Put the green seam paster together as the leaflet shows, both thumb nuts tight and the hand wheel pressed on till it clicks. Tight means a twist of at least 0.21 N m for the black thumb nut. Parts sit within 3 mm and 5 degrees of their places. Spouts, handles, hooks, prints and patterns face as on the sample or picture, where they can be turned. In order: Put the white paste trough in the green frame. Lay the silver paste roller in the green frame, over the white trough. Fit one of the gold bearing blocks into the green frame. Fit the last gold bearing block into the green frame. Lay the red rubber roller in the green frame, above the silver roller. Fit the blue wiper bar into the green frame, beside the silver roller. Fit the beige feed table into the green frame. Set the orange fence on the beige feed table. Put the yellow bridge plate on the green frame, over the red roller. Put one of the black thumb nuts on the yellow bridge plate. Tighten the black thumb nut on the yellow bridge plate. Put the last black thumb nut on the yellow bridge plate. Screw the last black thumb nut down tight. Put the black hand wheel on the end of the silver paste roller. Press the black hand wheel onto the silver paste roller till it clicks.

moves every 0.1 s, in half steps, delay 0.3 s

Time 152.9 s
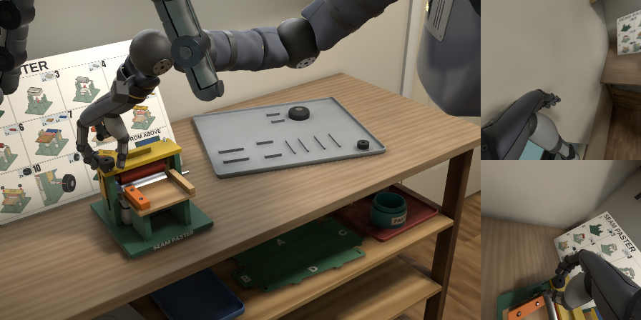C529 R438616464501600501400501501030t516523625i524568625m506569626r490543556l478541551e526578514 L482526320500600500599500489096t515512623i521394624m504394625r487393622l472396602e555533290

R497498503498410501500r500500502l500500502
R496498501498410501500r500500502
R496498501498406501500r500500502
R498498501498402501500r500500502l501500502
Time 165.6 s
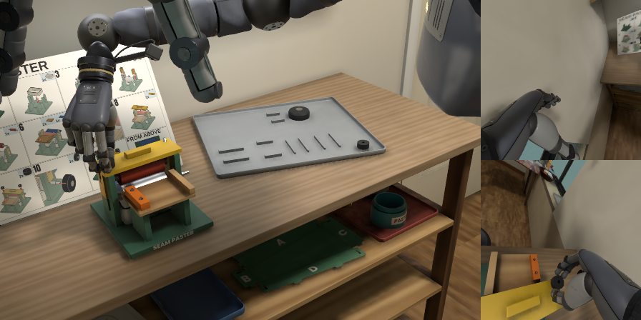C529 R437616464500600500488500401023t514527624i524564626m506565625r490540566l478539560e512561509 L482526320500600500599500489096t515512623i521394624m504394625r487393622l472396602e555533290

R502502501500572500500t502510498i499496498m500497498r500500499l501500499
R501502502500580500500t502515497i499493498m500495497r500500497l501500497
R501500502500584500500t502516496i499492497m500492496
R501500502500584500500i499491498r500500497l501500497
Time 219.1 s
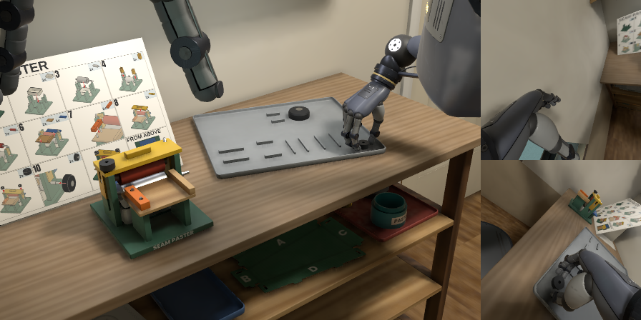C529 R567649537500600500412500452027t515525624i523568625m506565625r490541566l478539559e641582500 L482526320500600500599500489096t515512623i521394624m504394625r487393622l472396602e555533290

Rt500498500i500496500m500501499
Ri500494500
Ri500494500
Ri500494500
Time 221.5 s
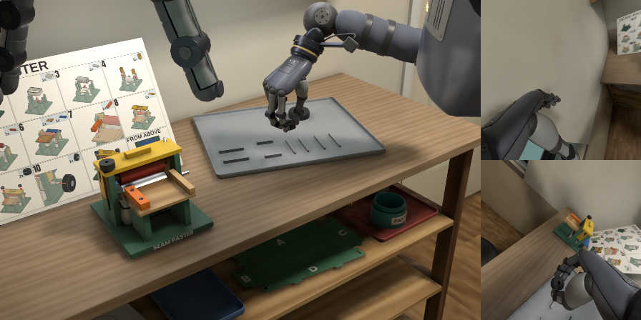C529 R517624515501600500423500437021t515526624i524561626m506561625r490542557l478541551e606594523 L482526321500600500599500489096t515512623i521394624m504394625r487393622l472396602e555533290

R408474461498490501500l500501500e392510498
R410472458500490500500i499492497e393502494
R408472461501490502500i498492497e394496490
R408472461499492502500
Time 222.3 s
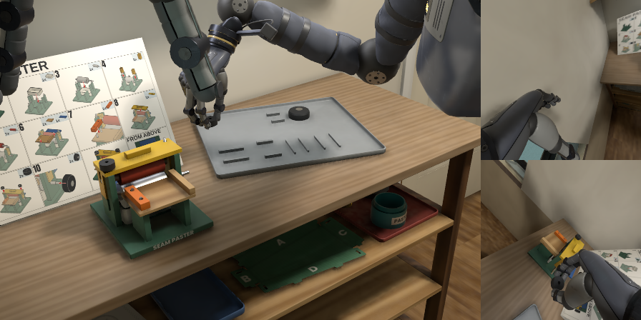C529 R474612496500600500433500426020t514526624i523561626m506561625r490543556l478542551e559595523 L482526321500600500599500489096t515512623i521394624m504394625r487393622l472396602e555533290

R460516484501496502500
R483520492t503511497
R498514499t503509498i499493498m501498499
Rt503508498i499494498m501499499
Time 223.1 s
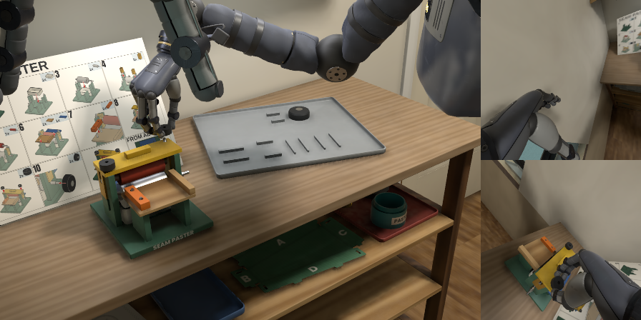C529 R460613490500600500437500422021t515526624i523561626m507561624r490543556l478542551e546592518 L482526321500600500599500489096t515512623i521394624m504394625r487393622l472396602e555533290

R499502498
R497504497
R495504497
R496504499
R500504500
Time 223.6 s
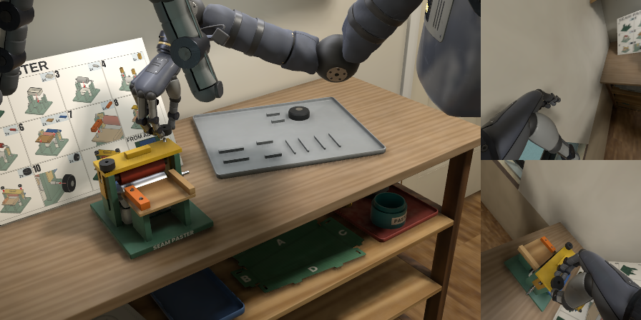C529 R460614490500600500437500422021t515526624i523562626m507561624r490543556l478542551e546592518 L482526321500600500599500489096t515512623i521394624m504394625r487393622l472396602e555533290

R502504499
R500504500
R500504500
hold
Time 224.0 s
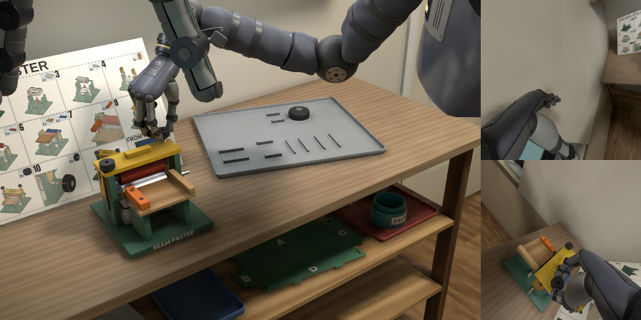C529 R459615490500600500437500422021t515526624i523562626m507561624r490543556l478542551e546592518 L482526320500600500599500489096t515512623i521394624m504394625r487393622l472396602e555533290

R500504500
R500506500
R500506500
Rt500510498i499493498
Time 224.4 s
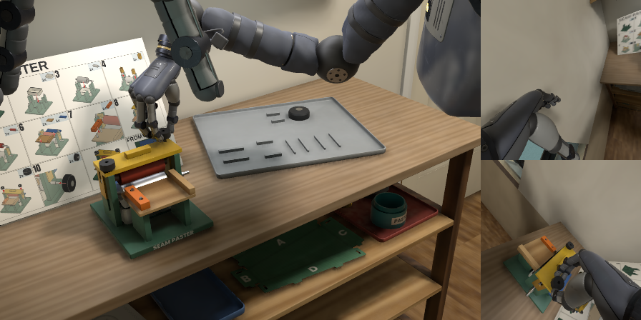C529 R459615490500600500437500422021t515526624i523561626m507561624r490543556l478542551e546592517 L482526320500600500599500489096t515512623i521394624m504394625r487393622l472396602e555533290

Rt501511498i499492498m500498500
hold
R498502501t502510498i499493498
Rt502512498
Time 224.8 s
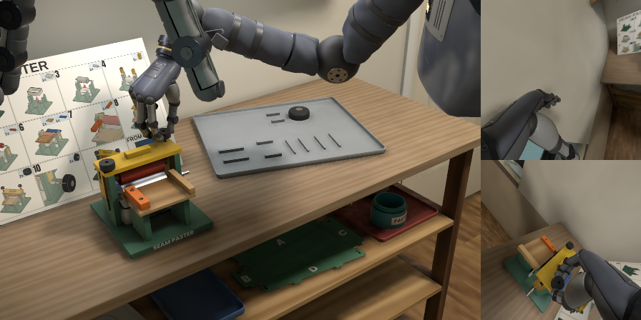C529 R459615490500600500437500422021t514526624i524561626m507561624r490543556l478542551e546592517 L482526320500600500599500489096t515512623i521394624m504394625r487393622l472396602e555533290

R500502500501510502500t502512497
R498502501501532502500
R498502501500558500500e530528473
R499502502500584500500
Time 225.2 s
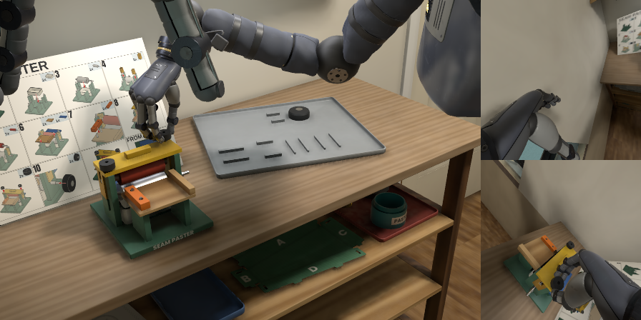C529 R459616490500600500435500424020t514526624i524561626m507561624r490543556l478542551e547593517 L482526320500600500599500489096t515512623i521394624m504394625r487393622l472396602e555533290

R499502502500600500500
R499502502500606500500
R501502502500608500500e504520447
R501502502500608500500e486500479
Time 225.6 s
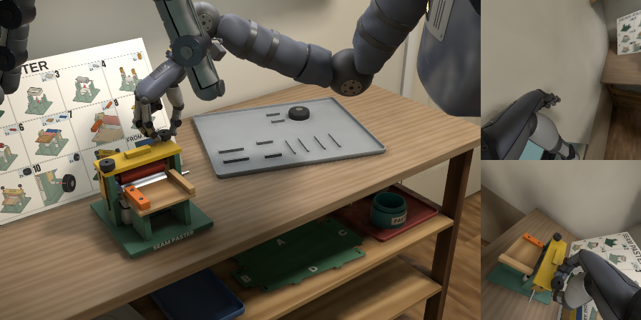C529 R459616490500600500402500481020t514526624i524561626m507561624r490543556l478542551e553599509 L482526320500600500599500489096t515512623i521394624m504394625r487393622l472396602e555533290

R501502502500608500500e466488491
R501502504502608499500e449480487
R501502504502608499500e441482460
R501500504502608499500t504511498i498492498m499497499
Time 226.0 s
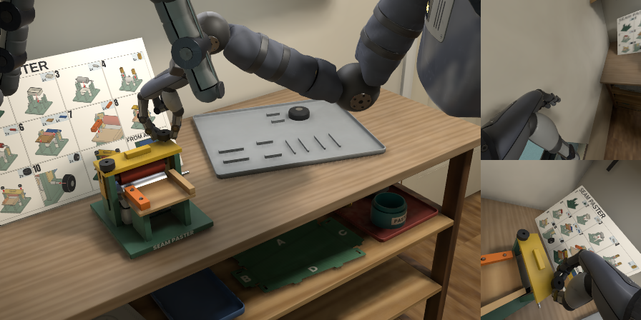C529 R459616491500600499418500557020t513526624i524561626m507561625r490543556l478542551e551600502 L482526321500600500599500489096t515512623i521394624m504394625r487393622l472396602e555533290

R502500501502586499500
R502500499502544499500
hold
R501500502499502498500
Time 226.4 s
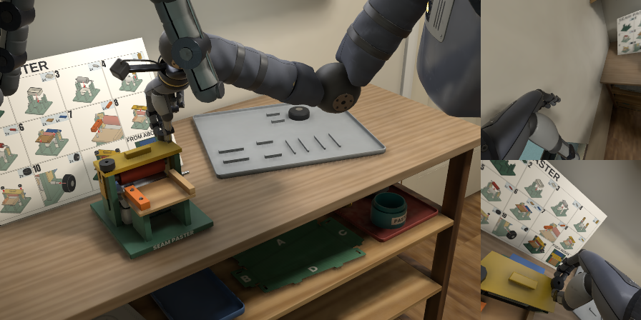C529 R460616491500600500468500595020t514526624i523561626m506561625r490543556l478542551e540597491 L482526320500600500599500489096t515512623i521394624m504394625r487393622l472396602e555533290

hold
hold
R501500498500488500500t502507499i499496499m500499500
R501498496498472501500t500501500i500499500m500499500
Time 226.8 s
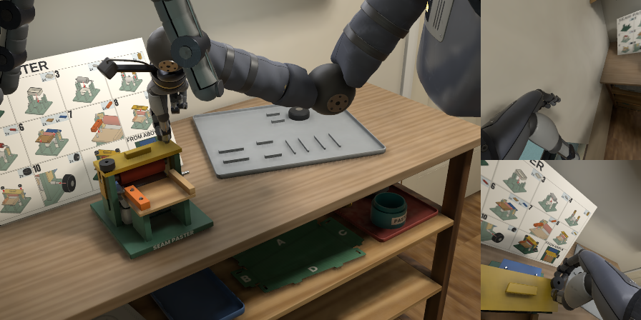C529 R460616491500600500474500596020t515526624i523561626m506561624r490543556l478542551e538596489 L482526321500600500599500489096t515512623i521394624m504394625r487393622l472396602e555533290

R501500496498442501500t500498500i500501500m500501500
R501500496498416501500t499497500i500502500m500503500e545512573
R501500498500404500500t500496500i500503500m500504500
R499500498500400500500t500497500i500502499
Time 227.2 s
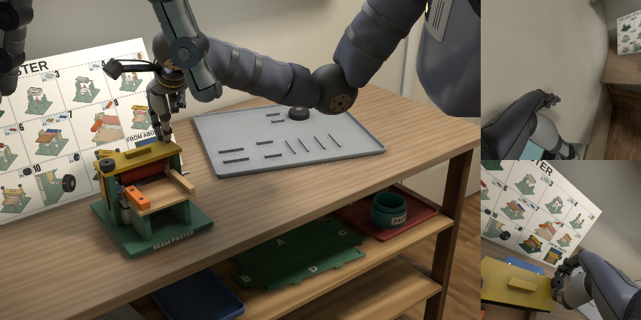C529 R460616491500600500452500588022t515525624i523563627m506562625r490543556l478542551e542598494 L482526321500600500599500489096t515512623i521394624m504394625r487393622l472396602e555533290

R499500498498400501500t500499500m500502500
R500500500498402501500t500501500m500501499
R501498502498402501500
R501498504498402501500
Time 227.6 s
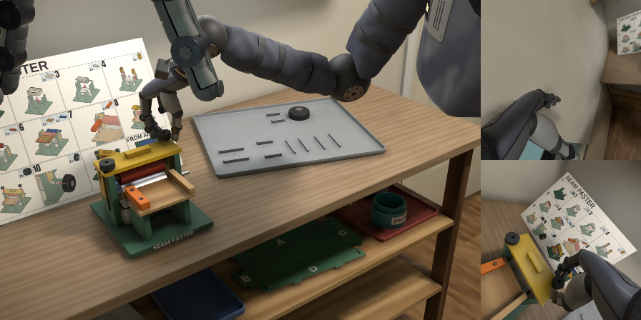C529 R460616490501600501405501532029t515522624i523566626m506566625r490543556l478542551e551597512 L482526320500600500599500489096t515512623i521394624m504394625r487393622l472396602e555533290

R499498502498402501500
R499500502498402501500
R499500502498402501500i500503500m500501501r500499502l500499501
R499500502498402499500t500501500l500499502
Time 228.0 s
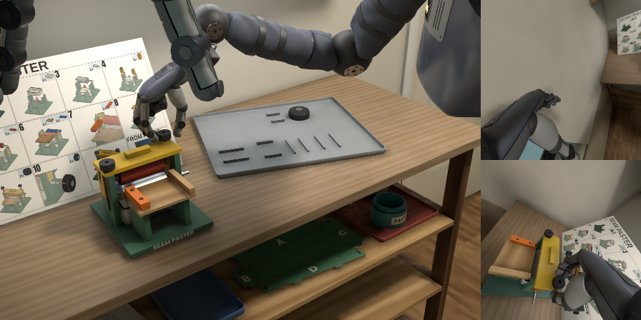C529 R460616490500600501408501460029t515523624i523566626m506567624r490543556l478542551e552589528 L482526321500600500599500489096t515512623i521394624m504394625r487393622l472396602e555533290

R499498502499402498500
R498498501498402501500m500501500r500497504l501498503
R498498501498400501500t500501500r500499506l501499503
R498498501500408500500
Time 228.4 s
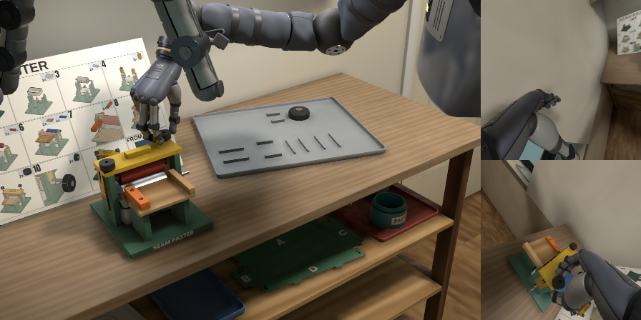C529 R460616490501600501459501409030t515524624i523569626m506568625r490542558l477541553e542580531 L482526321500600500599500489096t515512623i521394624m504394625r487393622l472396602e555533290

R500498500500442500500r500501503l500500502
Rr500500502
Rr500500502l500500502
hold
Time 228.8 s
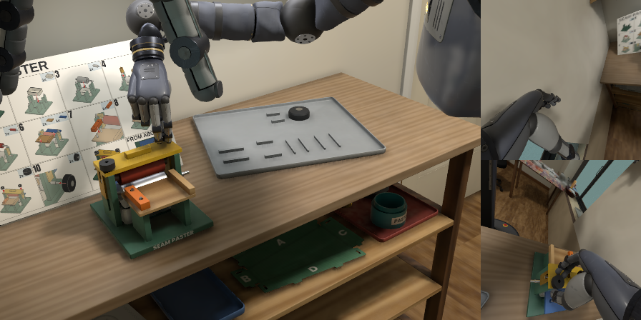C529 R459616490500600500520500402029t515525624i523569626m506568625r490541564l478540556e528572525 L481526320500600500599500489096t515512623i521394624m504394625r487393622l472396602e555533290

Rt500505500i500494500m501496500r500500501l501499503
hold
R498500499500504500500t500505500i500493500m500495500
R500500500500508500500t500500499i500493500m499500500
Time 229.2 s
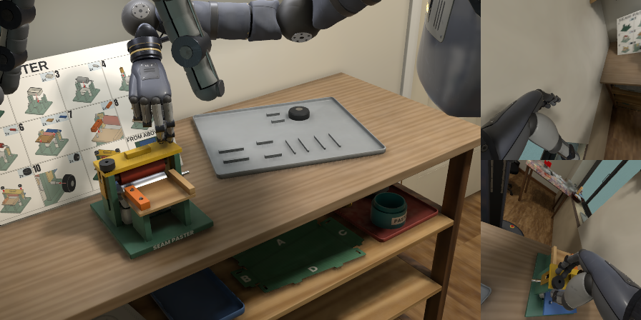C529 R460616490500600500521500402025t515527624i524567626m506567625r490540566l478539559e527572524 L482526321500600500599500489096t515512623i521394624m504394625r487393622l472396602e555533290

R500500500500514500500t500505499i500497499m500499499
R500500500500534500500t501511497i499495498m500496498r500500498l500501498
R501502502500558500500t502516496i499494497m500494498r500500497l501500497
R501500502500580500500t502512497i499495498m500495499l501500497
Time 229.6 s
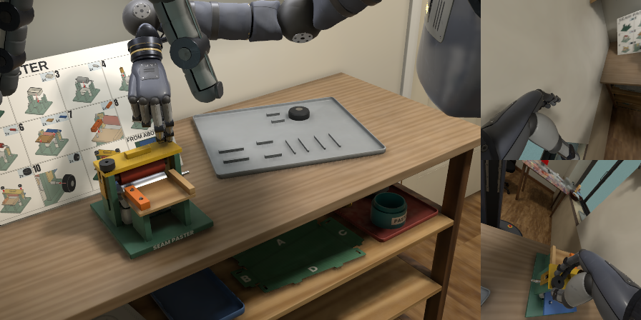C529 R460616490500600500512500401022t515527624i524563626m506565625r490540566l479539560e529573525 L482526320500600500599500489096t515512623i521394624m504394625r487393622l472396602e555533290

R500500500500596500500i499494498r500500497l501501497
R500500500501602502500t502512497m500494498r500500497l501500498e574538519
R500500500500602500500t502513497i498493498l500500498
R500500500500602500500t502514496i498492498m499493497r500500497l500500498
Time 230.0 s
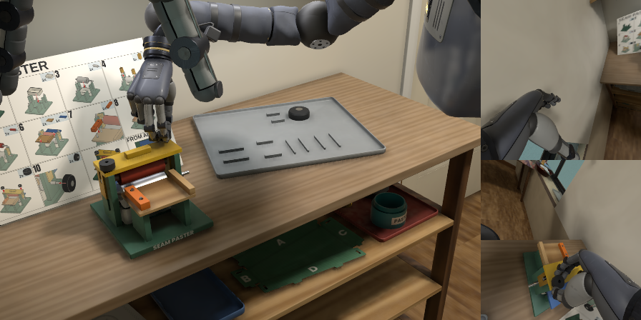C529 R460616490501600500460500408020t515529624i524563625m506565625r490540563l479539556e541580531 L482526321500600500599500489096t515512623i521394624m504394625r487393622l472396602e555533290

R500500500500602500500t502515495m499492497l500500498e534540474
R500500500500602500500i498491497r500501497l500501498
R500500500500602500500l500501498
R500500500500602500500t502515496r500501498
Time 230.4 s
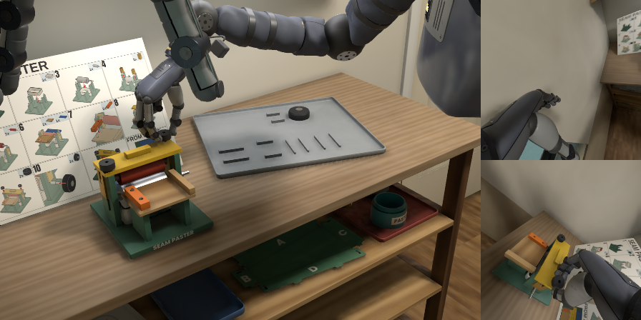C529 R460616490500600500408500462020t515529624i524563626m506565625r490540559l479540554e553588530 L482526320500600500599500489096t515512623i521394624m504394625r487393622l472396602e555533290

R500500500502604499500
R500500500501604498500r500501499l500501499
R500500500501602498500
R500500500501602498500
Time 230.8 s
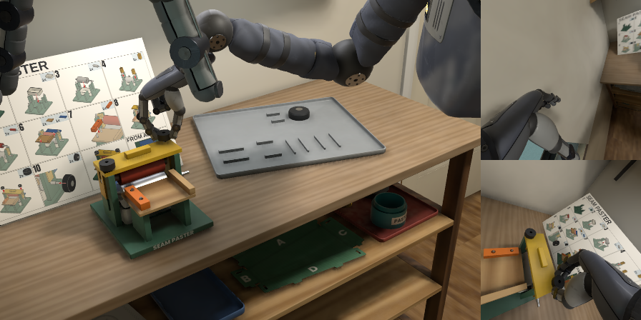C529 R460616490499600499407500536019t515529624i524563625m506564625r490541557l479541552e551596514 L482526320500600500599500489096t515512623i521394624m504394625r487393622l472396602e555533290

R500498500502596499500m500493498r499501499
R500498500502560499500
hold
hold
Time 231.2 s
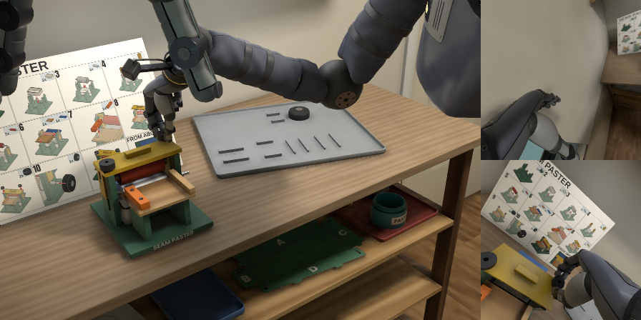C529 R460616490499600500462500593019t515529624i523563625m506564625r490542556l478542551e541598495 L482526320500600500599500489096t515512623i521394624m504394625r487393622l472396602e555533290

R502498499t502513496i499493498m500494497 L502498501
hold
R499500498500494500500t501507499i500496499m500497499
R500500500500484500500t499500500i500499500m500500501
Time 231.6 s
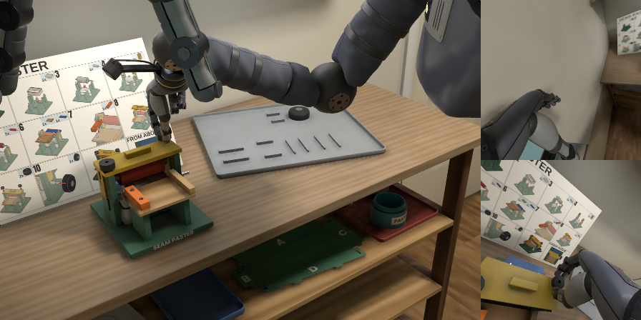C529 R460616490500600500465500594020t515529624i524563625m506564625r490542556l478542551e540597492 L482526321500600500599500489096t515512623i521394624m504394625r487393622l472396602e555533290

R502500501500460500500t500498500i500501500m500501500e521504540
R500500500500428500500t500497500i499503500m500503500
R501502502500410500500t500497500i499504500m500503500
R502500501500404500500i500503500
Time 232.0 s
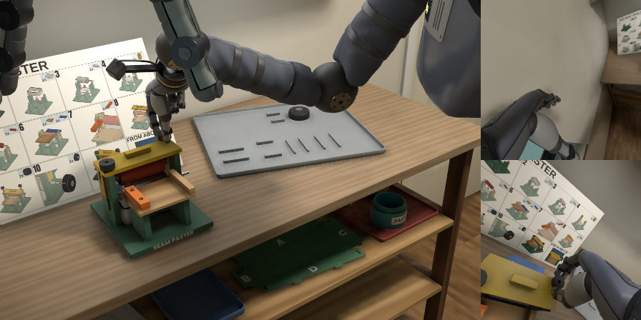C529 R460616490500600500452500588022t515528624i524564626m506565626r490542556l478542551e542597496 L482526320500600500599500489096t515512623i521394624m504394625r487393622l472396602e555533290

R502500501498404501500m500501500
R501500502498404501500i500501500r500500503l500498504
R500500500498402501500r500499504l500499503
R500498500498402501500r500498507l501498506
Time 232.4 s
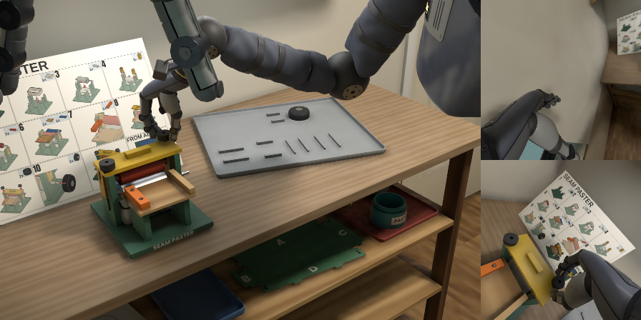C529 R460616490500600500407500536028t515525624i524568626m506568626r490542556l478542551e551597513 L482526320500600500599500489096t515512623i521394624m504394625r487393622l472396602e555533290

R499498502498404501500m501501500r500499504l501499504
R499500502498404501500r500500504l500500503
R499498502498404501500r500500502l500500502
R499498502498404501500r500500502
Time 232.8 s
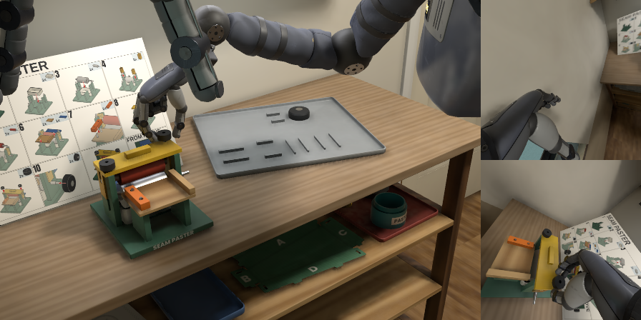C529 R460616490500600501410501456029t515525624i523568626m506569625r490541563l479539557e553588529 L482526320500600500599500489096t515512623i521394624m504394625r487393622l472396602e555533290

R499498502498404501500r500500502
R498500501498404499500l501500501
R498500501500404500500r500499501
R498498499500404500500
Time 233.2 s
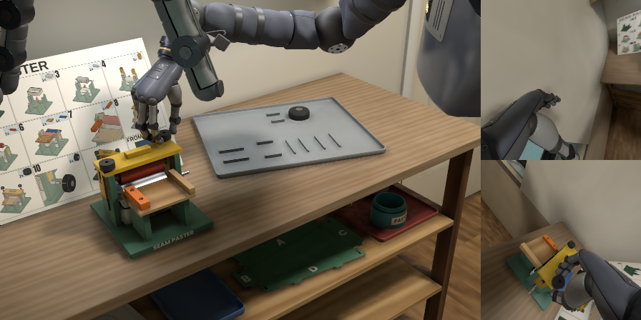C529 R460616490500600500453500412029t515525624i523568626m507569625r490541565l478539559e543580533 L482526320500600500599500489096t515512623i521394624m504394625r487393622l472396602e555533290

R499498498500426500500 L500500500
R500498500500464500500
R501500502500490500500
hold
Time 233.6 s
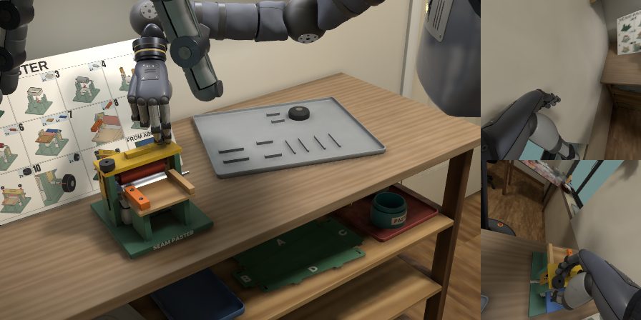C529 R459616490500600500517500402029t515525624i523568626m507569625r490540566l479539559e528572525 L482526320500600500599500489096t515512623i521394624m504394625r487393622l472396602e555533290

hold
R500500500500504500500t500505500i500494500m500495500
R500500500500506500500
R500500500500508500500t500505500i500494500m500495500
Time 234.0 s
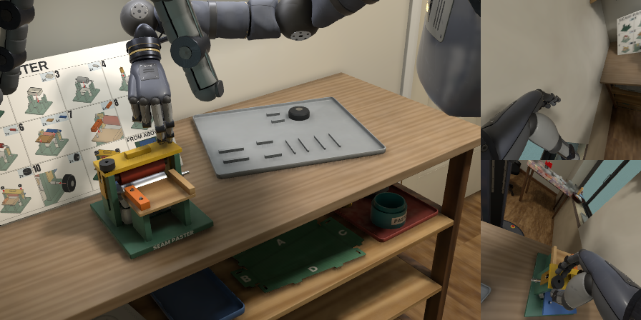C529 R460616490500600500522500402029t515525624i523568626m507569625r490540566l479539559e527571525 L482525321500600500599500489096t515512623i521394624m504394625r487393622l472396602e555533290

R500500500500514500500t500500499i500499499m500495500
R501500502500534500500m500494500
R501502502500558500500t500504499i500495499m500498499
R502500501500580500500t501511498i499492499m499497498r500500498l500500499
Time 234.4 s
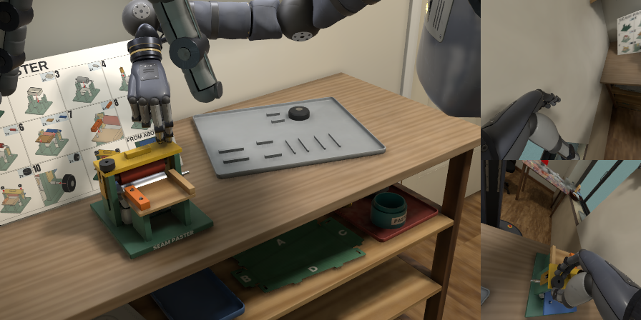C529 R460616490500600500515500401022t515527625i524564626m507564626r490540566l479539559e529572526 L482526320500600500599500489096t515512623i521394624m504394625r487393622l472396602e555533290

R502500501500594500500t502517496i499490498m499495497r500500497l500500497
R502500501500602500500t504518495m499493496l501500497
R502500499501604502500i498490497r500500497e565534509
R502500499501602502500t505516496r500500497l501501498
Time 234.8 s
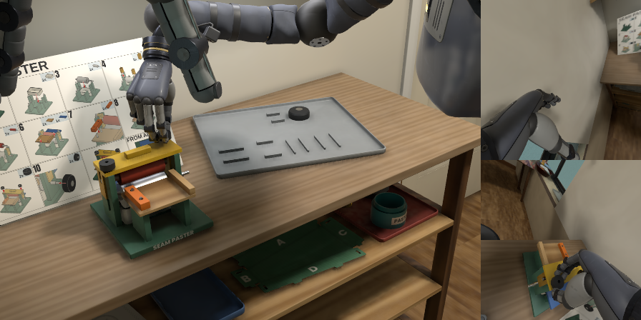C529 R459616490501600500461500408020t513528624i524563626m506563625r490540564l479539558e541578532 L482526320500600500599500489096t515512623i521394624m504394625r487393622l472396602e555533290

R501500498500602500500l500500498
R501500498500602500500r500500497l500500498
R501500498500604500500m500493498l500500498e503550435
R499500498502604499500r500501497l500501498
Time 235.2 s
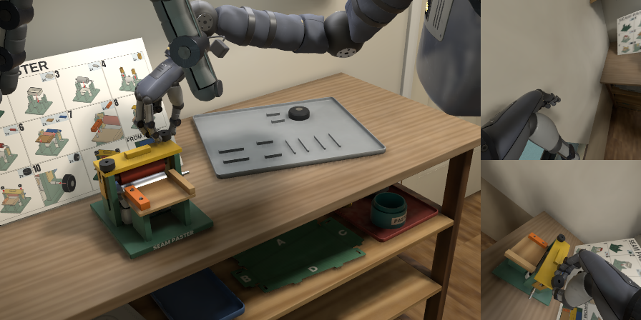C529 R460616490501600500408500461019t514529624i524563626m506563625r490540561l479540555e552586532 L482526320500600500599500489096t515512623i521394624m504394625r487393622l472396602e555533290

R499500498502604499500
R499500498502604499500
R499500498502604499500r500501498l500501498
R499500498502604499500
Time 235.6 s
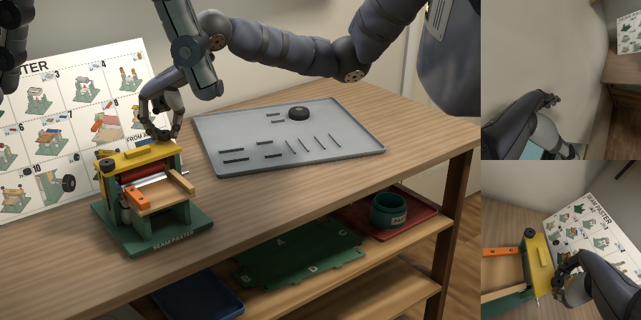C529 R460616491500600499407501536019t514529624i524563626m506562625r490541558l478540553e551595516 L482526321500600500599500489096t515512623i521394624m504394625r487393622l472396602e555533290

R499500498502596499500
R499498496502560499500r500502499e462488450
hold
R499500498501504498500
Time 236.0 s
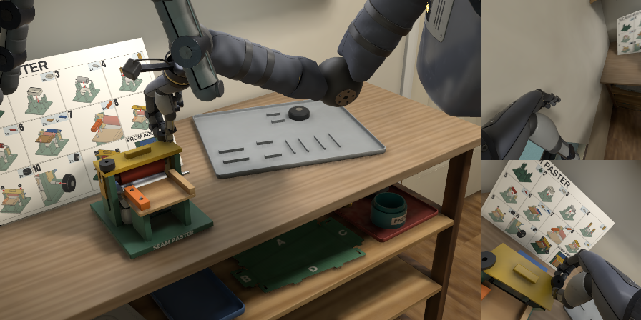C529 R460616490499600499457500590019t514529624i524563626m506562625r490541556l478541551e541597496 L482526320500600500599500489096t515512623i521394624m504394625r487393622l472396602e555533290

hold
Rt504514496m500495498
Rt504512497i499491497m500496498
hold
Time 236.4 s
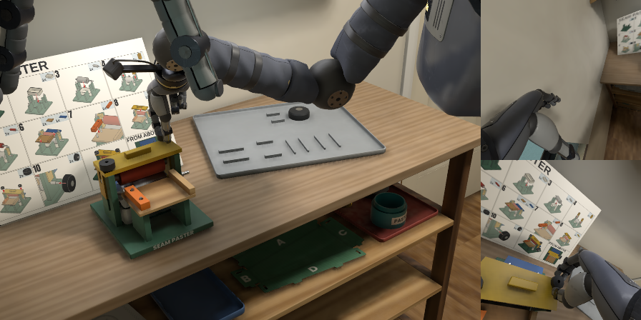C529 R460616490500600500466500594019t514529624i524563626m506562625r490543556l478541551e539596494 L482525321500600500599500489096t515512623i521394624m504394625r487393622l472396602e555533290

R499500498500492500500t502506499i499495499m500498499
R499500498500482500500t499500500i499500500m500499500
R498500499498460501500t500499500i500501500m500501500
R498500501498430501500t500497500i500502500m500503500
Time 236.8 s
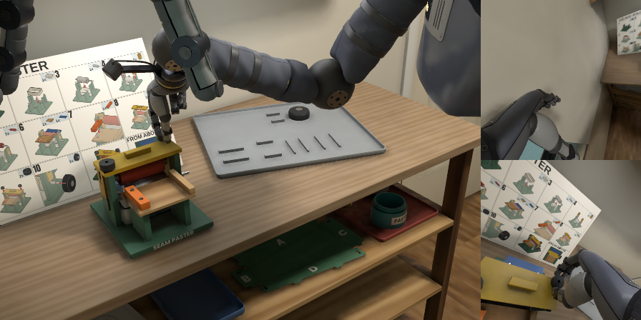C529 R460616490500600500462500593020t515528625i524564626m506563625r490543556l478541551e539596495 L482526321500600500599500489096t515512623i521394624m504394625r487393622l472396602e555533290

R500500500500410500500t500496500i500503500m500504500
R502502499500404500500t500496500i500505500m500505500r500499502l500499501e545492589
R502500501500404500500t500499500r500497503l501498505
R501500502498404501500t501500500i500502499r500498506l500499504
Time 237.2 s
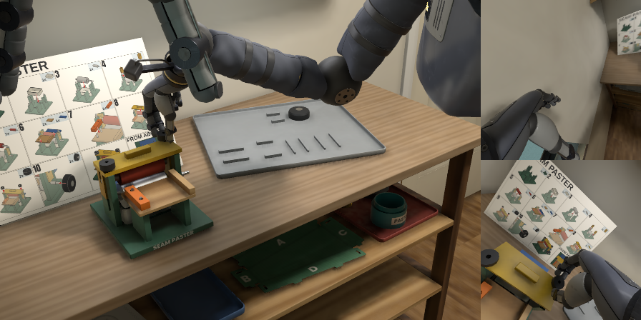C529 R460616490500600500426500567026t514525625i524566626m506566626r490543556l478541551e546597506 L482526320500600500599500489096t515512623i521394624m504394625r487393622l472396602e555533290

R501500502498404501500t501501500i500500499r500499504l500499503
R501500502498404501500l500499504
R499498502498404501500i500499500m500499500r500500502l501499504
R499498502498404501500l501500504
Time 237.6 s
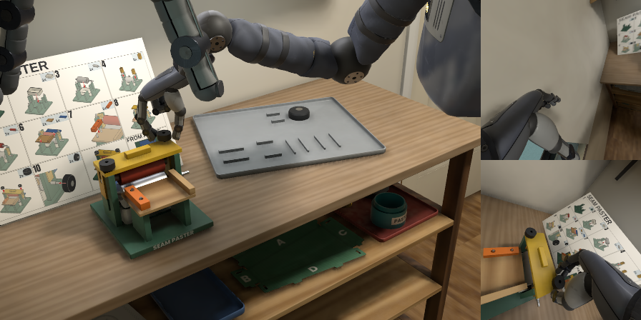C529 R460616490500600501400500500031t515524625i524569625m506569626r490541561l478540555e553592524 L482526320500600500599500489096t515512623i521394624m504394625r487393622l472396602e555533290

R499500502498404499500r500500502l501500502
R499500502498404499500r500500502
R499500502498404501500r500500502
R498498501500404500500r500500502
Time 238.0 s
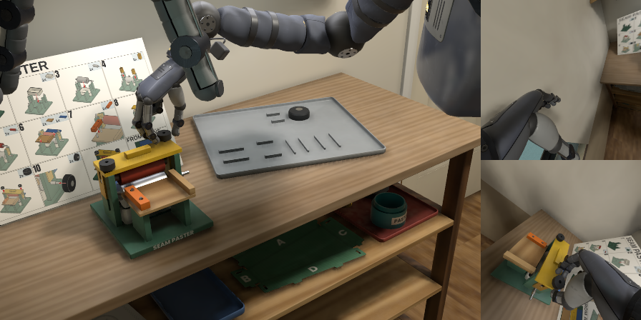C529 R460616490500600501425501434029t515524625i524569625m506569626r490541563l479539559e549582534 L482526321500600500599500489096t515512623i521394624m504394625r487393622l472396602e555533290

R498498501500404500500
R498498501500404500500
R500498500500424500500
R500498500500464500500
